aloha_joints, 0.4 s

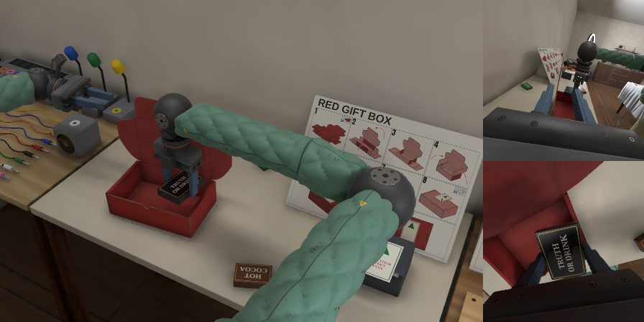R joints 90 35 -91 98 -91 89 -88, 805 -96 115, 0 0 -100, -48 -88 0, 70. L joints 92 34 -104 61 8 79 79, 957 129 249, -26 -96 -3, -97 26 0, 36. Torso joints 590. Base. Camera -173 -366 948, 79 10 -60, 12 -99 -1
[1.614, 0.586, -1.819, 1.057, 0.143, 1.378, 1.385, 0.33, 1.569, 0.616, -1.580, 1.719, -1.586, 1.557, -1.543, 0.63, 0.590, 0.000, 0.000, 0.000]

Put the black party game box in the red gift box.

[1.611, 0.586, -1.819, 1.058, 0.142, 1.377, 1.382, 0.33, 1.544, 0.482, -1.597, 1.575, -1.606, 1.525, -1.770, 0.61, 0.592, 0.000, 0.000, 0.000]
